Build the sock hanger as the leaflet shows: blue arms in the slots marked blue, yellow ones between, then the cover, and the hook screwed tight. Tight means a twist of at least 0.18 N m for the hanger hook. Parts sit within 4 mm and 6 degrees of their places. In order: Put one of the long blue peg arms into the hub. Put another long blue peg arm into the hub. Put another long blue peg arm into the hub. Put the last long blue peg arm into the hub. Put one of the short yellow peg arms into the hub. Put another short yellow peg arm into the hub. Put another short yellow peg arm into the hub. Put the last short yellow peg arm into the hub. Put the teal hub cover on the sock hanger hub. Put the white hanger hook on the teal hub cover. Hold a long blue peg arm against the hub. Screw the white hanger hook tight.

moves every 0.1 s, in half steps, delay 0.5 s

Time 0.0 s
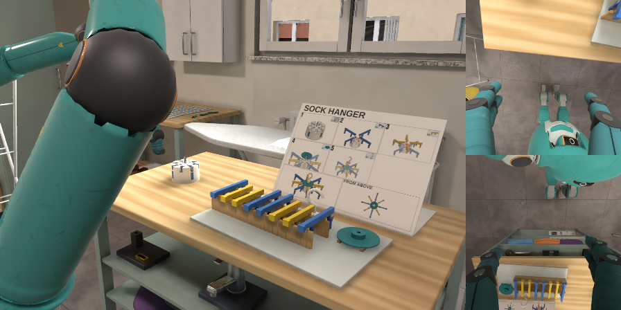C516 R455533398500600500419500559126t500425646i512574647m488574647e474505333 L416551478501600500581499442126t500575645i512426647m488426647e345517478

hold
R500496500 L500496500
R498486499e498488499 L498484499e505504509
R497472498e498474496 L500470497e509500515
R498460499501500498500e497462495 L500460497501500498500e510486510
R500452497e494456498 L498450499e509478505
R500446497e493454499 L498444499e510472500
R498448499e493454499 L500448500e508466496
R498454499501500498500e495456496 L500454500e504464495
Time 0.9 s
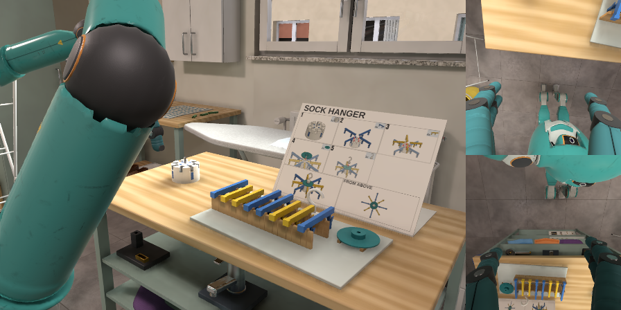C516 R455531397500600500419500559126t500425646i512574647m488574647e474504333 L415549478501600500581499442126t500575645i512426647m488426647e345517479

R498456499e495456493 L500456497503500500500e502464494
R498456499e495456493 L498456499e501462493
R498456499e497456495 L498454499e500460490
R498458499e497456495 L498456499e499460489
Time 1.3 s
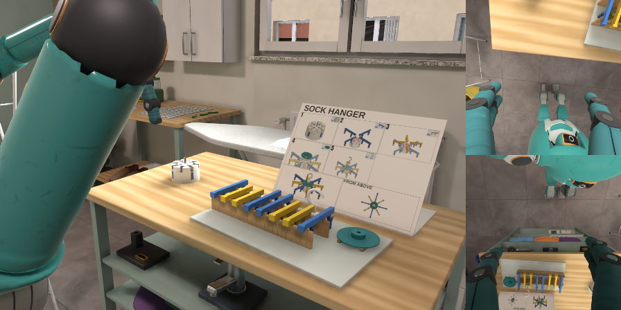C516 R454519397501600500419500559126t500425646i512574647m488574647e473495332 L415537477502600501581499442126t500575645i512426647m488426647e347513480

R500460497e498456493 L500458497e497460488
R500458497503500500500e499458494 L501460498e497458485
R498456499e503462500 L500456500501500498500e498458480
R500462500500500500500e513472510 L500460500e498460480
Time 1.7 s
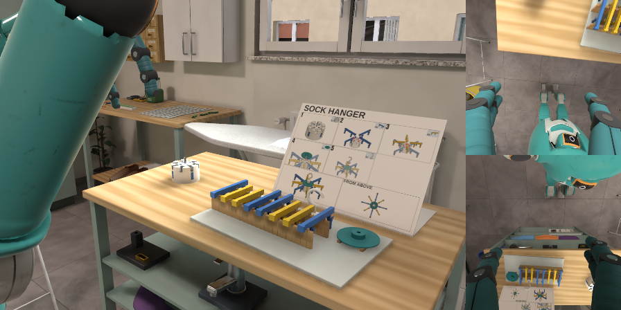C516 R454509396502600501419501559126t500425646i512574647m488574647e471485331 L415527477502600502581500442126t500575645i512426647m488426647e348504478

R500460497500500500500e519484515 L502466501500500500500e500462474
R491452485505500497500e502476491 L503478505499500502500e503468474
R485456478508500496500e484468472 L505494507496500502500e506482477
R487476484505500497500e487478477 L503506505e507500491
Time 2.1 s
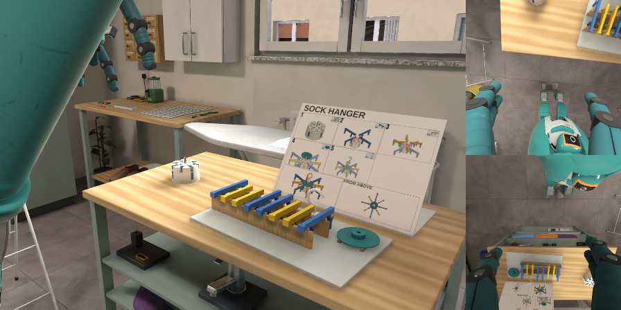C516 R454500396502600502419500559126t500425646i512574647m488574647e471475330 L415517477502600502581500442126t500575645i512426647m488426647e348495475

L502510504499500502500
hold
hold
R498494496
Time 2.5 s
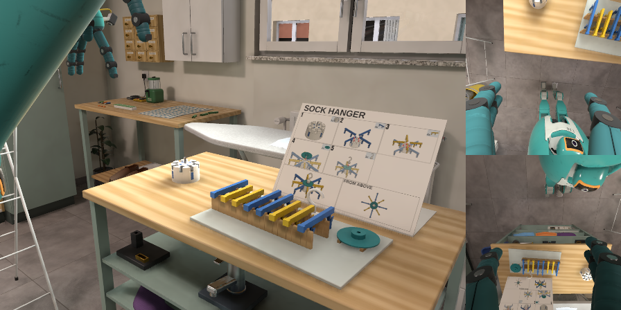C516 R452490394503600504419500559126t500425646i512574647m488574647e472470331 L415511478501600501581500442126t500575645i512426647m488426647e348487470

E500513
hold
hold
hold
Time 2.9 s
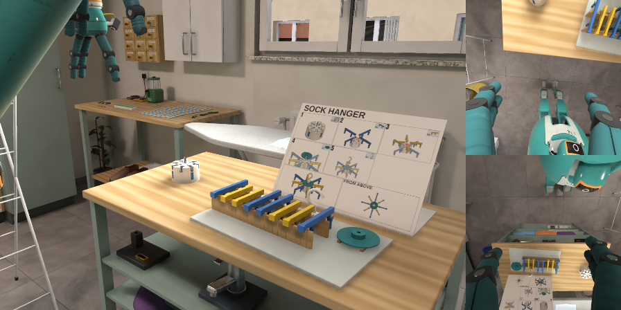C516 R452489393504600505419500559126t500425646i512574647m488574647e471467329 L416513479500600500581500442126t500575645i512426647m488426647e350488469

hold
hold
R498496499t500503500i500497500m500497500 L498496499t500497500i500503500m500503500
R500496500t500512500i500489500m500489500 L500496500t500488500i500512500m500512500e498490496
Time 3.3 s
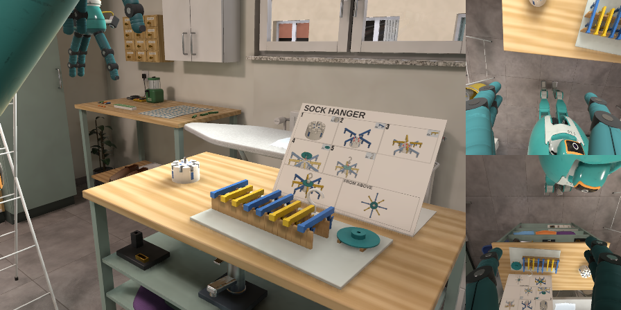C516 R452489393504600505419500559126t500425646i512574647m488574647e471467328 L416512478500600500581500442126t500575645i512426647m488426647e349487469

Ri500488500m500488500e506506505 Lt500488500i500512500m500512500
R500498497t500510499i500489499m500489499 L500496500t500490500i500511500m500511500
Rt500507499i500490499m500490499 Lt500493500i500511500m500511500
Rt500506500i500489500m500489500 Lt500494500i500511500m500511500
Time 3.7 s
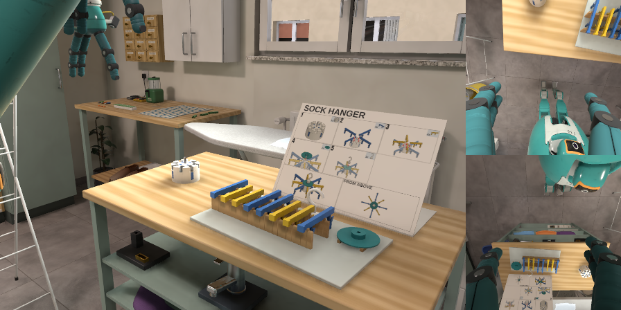C516 R452489393504600505419500559126t500425646i512574647m488574647e471467328 L416512478500600500581500442126t500575645i512426647m488426647e349487469

Rt500506500i500488500m500488500 Lt500495500i500511500m500511500
Rt500506500i500487500m500487500 Lt500494500i500511500m500511500
Rt500508500i500488500m500488500 Lt500493500i500511500m500511500
Rt500508500i500488500m500488500 Lt500492500i500511500m500511500
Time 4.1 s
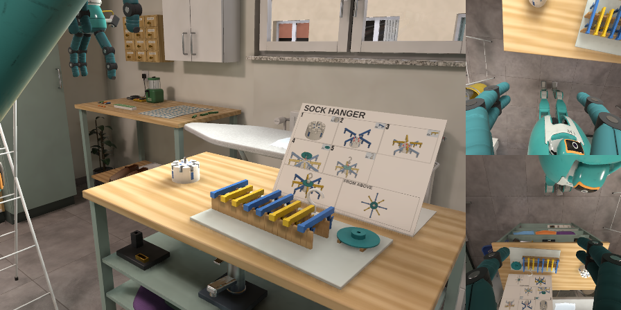C516 R452488393504600505419500559103t500438646i512559647m488559647e472468329 L416512478501600500581500442104t500562646i512440647m488440647e349486468

Rt500509500i500488500m500488500 Lt500491500i500512500m500512500
Rt500509500i500488500m500488500 Lt500491500i500512500m500512500 B501500501
Rt500509500i500488500m500488500 Lt500491500i500512500m500512500 B506502506
Rt500510500i500488500m500488500 Lt500491500i500511500m500511500 B516506515
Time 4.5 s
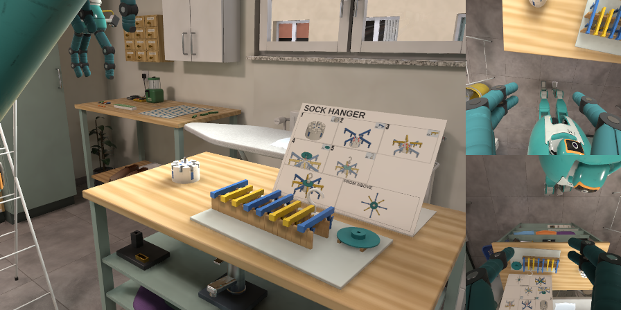C516 R452488393504600505419500559081t500446645i512545646m488545646e472468329 L416512478501600500581500442084t500554646i512454647m488454647e349486468

Rt500512500i500489500m500489500 Lt500489500i500506500m500506500 B528510525
Rt500512500i500495500m500495500 Lt500488500i500504500m500504500 B538514534
Rt500512500i500496500m500496500 Lt500487500 B546517542
Rt500512500 Lt500496499i500505499m500505499 B552520549
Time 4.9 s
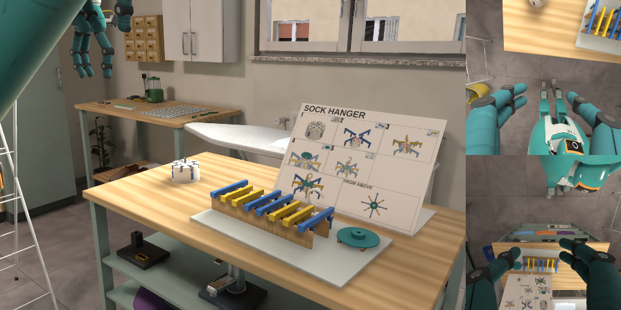C516 R452488393504600506419500559057t500457646i512531647m488531647e472468329 L415511478501600500582500442059t500544646i512468647m488468647e349486468

Rt500506498i500494498m500494498 Lt500491497i500509498m500509498 B557522553
Rt500503500i500499500m500499500 Lt500497500i500500499m500500499 B560523555
R498500504t500505499i500497499m500497499 Li500497500m500497500 B560524556
Rt500511497i500493498m500493498 Lt500501501 B559524556
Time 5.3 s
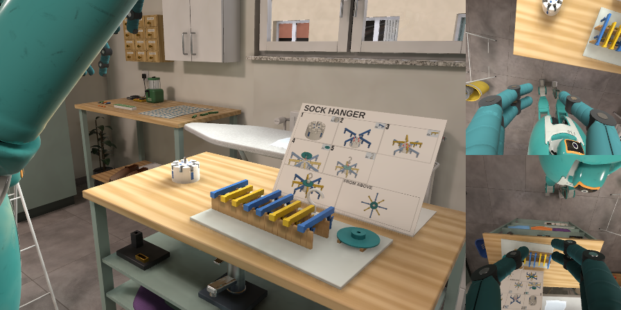C516 R452488413504600506414500552033t500470646i512520647m488520647e477468347 L409512495500600500586500449038t500531646i512476647m488476647e344486478

Rt500501500i500500501m500500501 Li500498501m500498501 B556522553
Ri500504501m500504501 B551519548
Rt500495502 B543516541
B535513533
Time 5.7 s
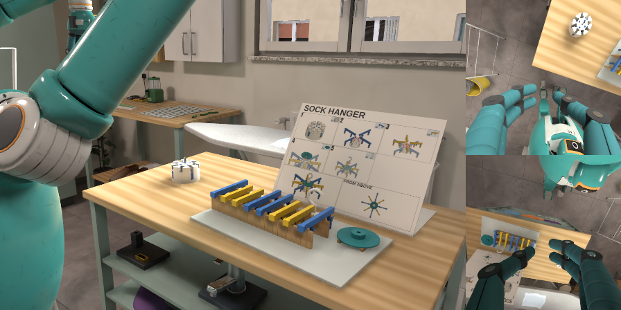C516 R449488452503600506407500537021t500479645i512517646m488517646e483468390 L393511526501600500593500464026t500523645i512480646m488480646e332486498

B526510524
B516506514
hold
hold
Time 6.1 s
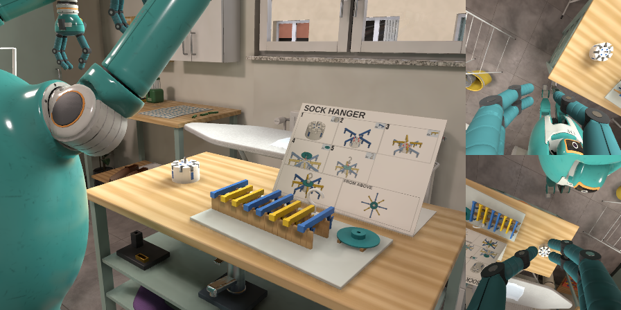C516 R439488489502600506403500522017t500482645i512516646m488516646e483468434 L372512553501600500598499479030t500524646i512477647m488477647e316486516

hold
hold
hold
hold
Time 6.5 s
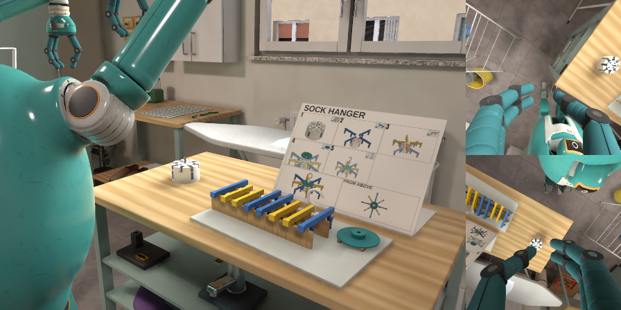C516 R433488504501600506401500516021t500480645i512519646m488519646e480468455 L362512564501600500599499485030t500524646i512477647m488477647e308486524

hold
hold
hold
hold
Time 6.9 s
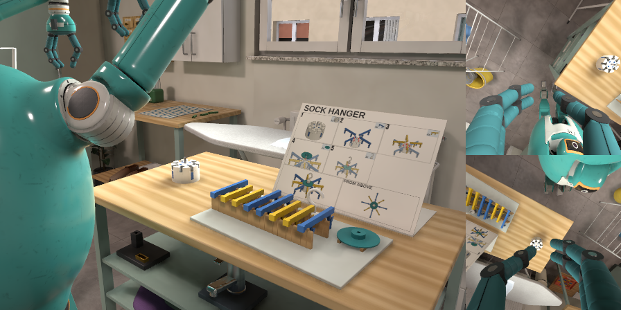C516 R433488502501600507401500516021t500480645i512519646m488519646e480468454 L363511562500600500599500485030t500524646i512477647m488477647e308486523

E496504
E476521
E445547
E415572
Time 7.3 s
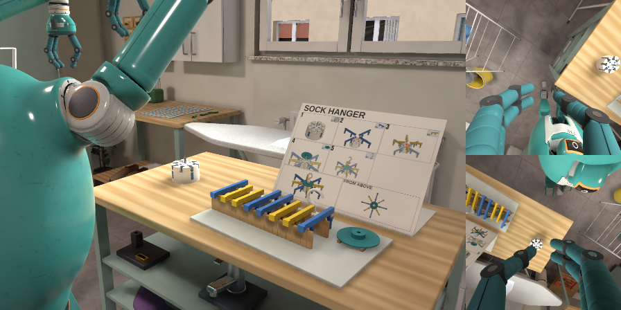C516 R433488502501600507401500516021t500480645i512519646m488519646e480468454 L363511562500600500599500485030t500524646i512477647m488477647e308486523

E400585
E407579
E434556
hold
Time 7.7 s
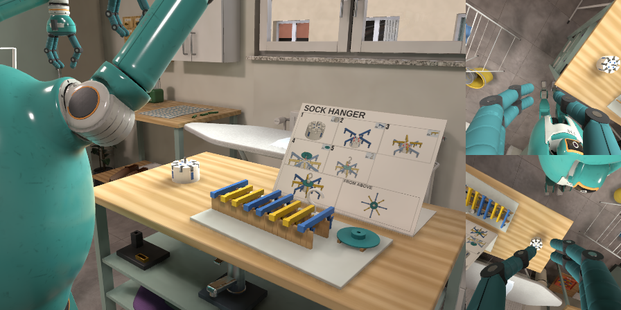C516 R433488502501600507401500516021t500480645i512519646m488519646e480468455 L363511562500600500599500485030t500524646i512477647m488477647e308486524

hold
hold
hold
hold
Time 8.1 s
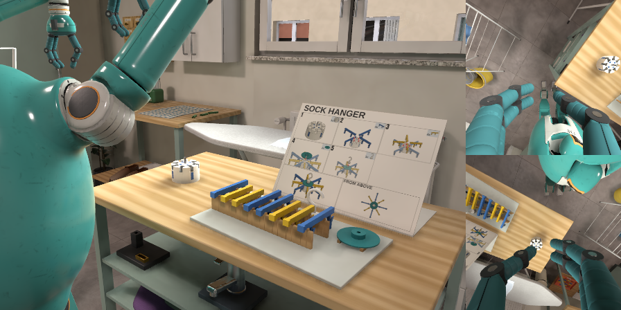C516 R433488502501600507401500516021t500480645i512519646m488519646e480468455 L363511562500600500599500485030t500524646i512477647m488477647e308486524

hold
hold
hold
R503502502501498498500
R508504503501496498500
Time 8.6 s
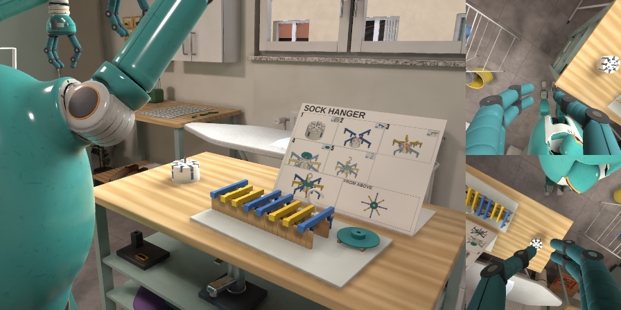C516 R433488502501600507401500516021t500480645i512519646m488519646e480468455 L363511562500600500599500485030t500524646i512477647m488477647e308486523

R512506504502494497500e501496491
R518506505502492494500e503496485
R523508506502490494500e504496483
R526512508503488492500e506498485
R532514510504486491500e509500480
R539516510502484490500e508498479
R545516509502482490500e511500474
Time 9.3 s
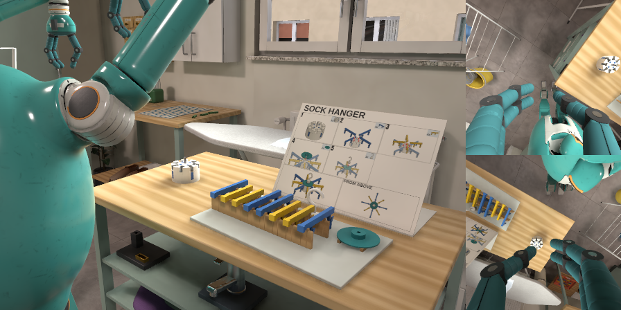C516 R435489503503600508401502514021t500480645i512519646m488519646e480468454 L363511562500600500599500485030t500524646i512477647m488477647e308486523

R550518508501478488500e512500472
R556522507499476487500e513502470
R561524506499474487500e516504467
R565530504498472486500e517508468
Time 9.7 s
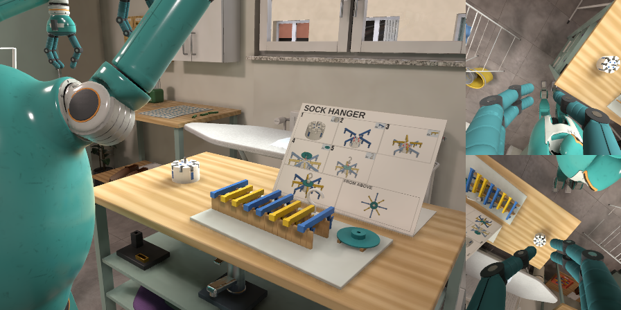C516 R441491505508599510400507505021t500480645i512519646m488519646e482467450 L363512562500600500599500485030t500524646i512477647m488477647e308486524

R568532501498470486500e519508467
R572534499495468487500e519510467
R574538496492466487500e520512468
R573546493488464489500e521516471
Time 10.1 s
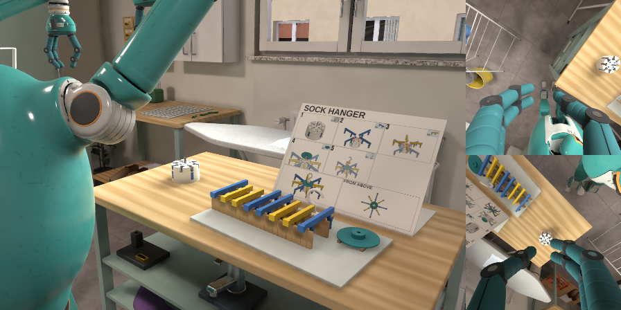C516 R452495507514598512402515489021t500480645i512519646m488519646e484467444 L363511562501600501599500485030t500524646i512477647m488477647e308486523

R570548491488462489500e520516468
R568554489487458491500e522520472
R564558486486456492500e522522472
R560564484485454494500e523524474
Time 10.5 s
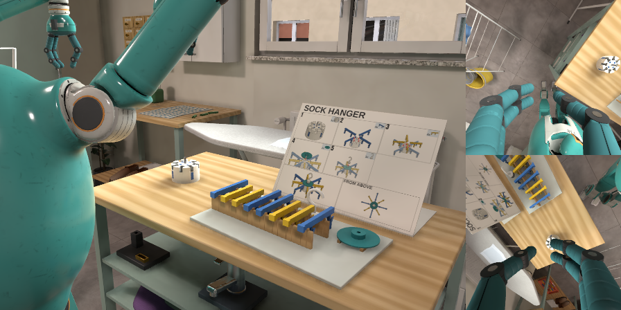C516 R467502507520597514409524467021t500480645i512519646m488519646e488469437 L363511562501600501599500485030t500524646i512477647m488477647e308486523

R553568483483454496500e523526477
R546570483482452497500e521526481
R539574483483450500500e521528483
R531574483483448500500e522530486
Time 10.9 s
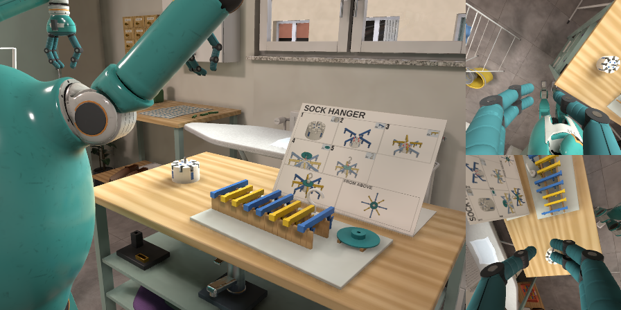C516 R483513506524597511424526440021t500480645i512519646m488519646e493473430 L363511562500600500599500485030t500524646i512477647m488477647e308486524

R523574482484446501500e521528488
R515576481483446503500e520530492
R509572484485448504500e518528495
R503572485487448505500e516528499
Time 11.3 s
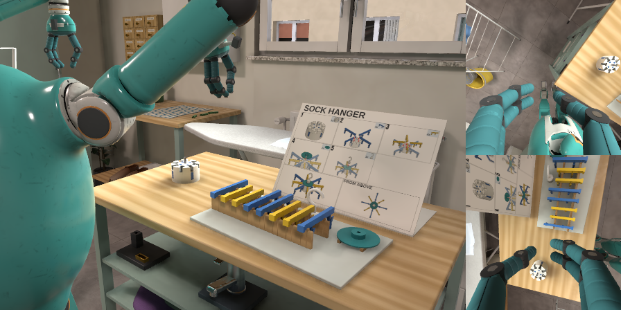C516 R495528502523597508451518415021t500480645i512519646m488519646e498479425 L363511562501600500599500485030t500524646i512477647m488477647e308486524

R498566486488450506500e514524498 L500498500
R490562486488452506500e513524502
R488558486488452506500e515524503
R486554488491456506500e512522504
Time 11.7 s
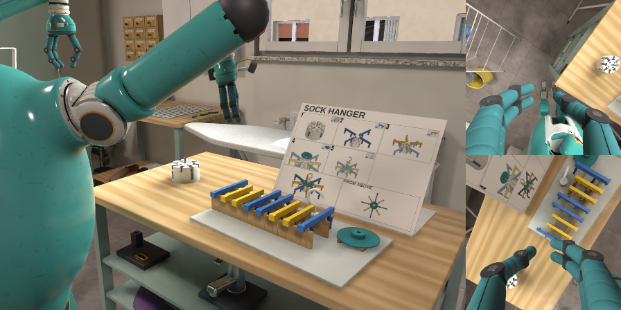C516 R500544498519598504488506401021t500480645i512519646m488519646e503485423 L363511562501600501599500485030t500524646i512477647m488477647e308486523

R485548487493460507500e509518501
R484544489493462507500e508516506
R484536491494466505500e508512503
R486530492497472505500e507514505
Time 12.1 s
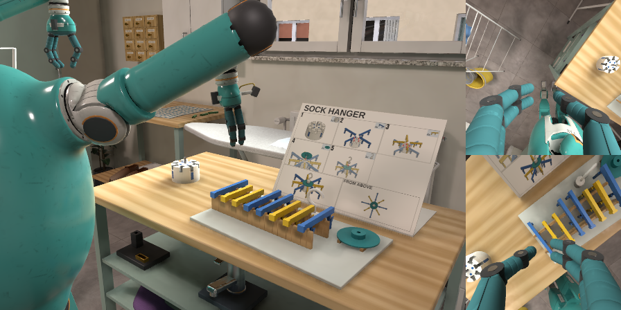C516 R499559495513599500526497404021t500480645i512519646m488519646e506491422 L363511562501600501599500485030t500524646i512477647m488477647e308486523

R487526494497478505500
R489520495498482503500
R492514494498486503500
R495508497499492502500
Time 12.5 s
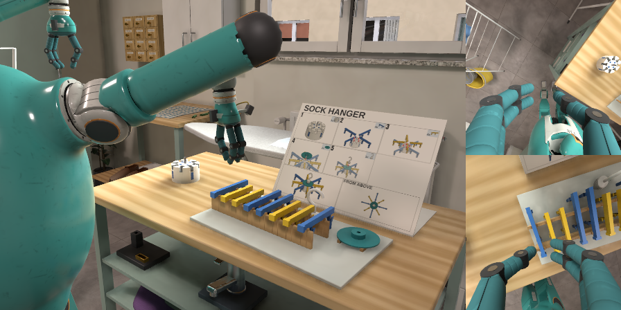C516 R496570492508600497555493417021t500480645i512519646m488519646e509495424 L363512562500600500599500485030t500524646i512477647m488477647e308486524

R498504499
hold
R500500500500500500500
hold
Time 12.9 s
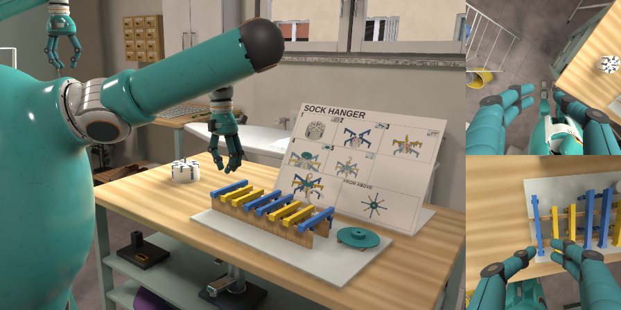C516 R493576491506600496570493429021t500480645i512519646m488519646e510498424 L363511562500600500599500485030t500524646i512477647m488477647e308486524

hold
R500504500
R502510501
R500524503
R501538506
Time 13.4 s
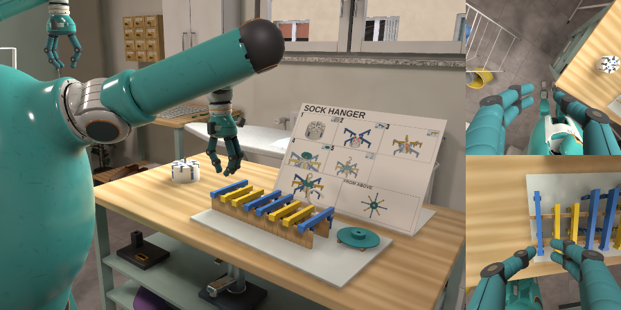C516 R493577490505600495572493431021t500480645i512519646m488519646e510498425 L363511562500600500599500485030t500524646i512477647m488477647e308486523

R501542506
R499538504
R499532504
R500528503
R500522500
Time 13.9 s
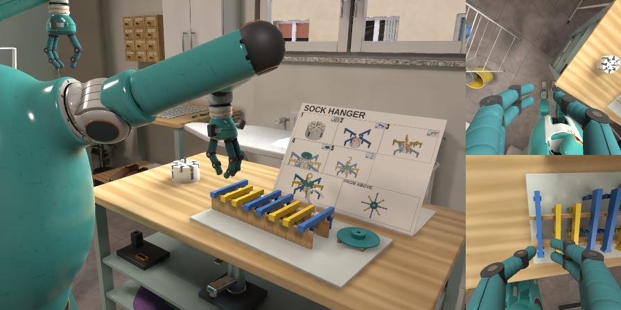C516 R493580491505600495572493431021t500480645i512519646m488519646e511499425 L363511562500600500599500485030t500524646i512477647m488477647e308486523

R500514500
R500508500
hold
hold
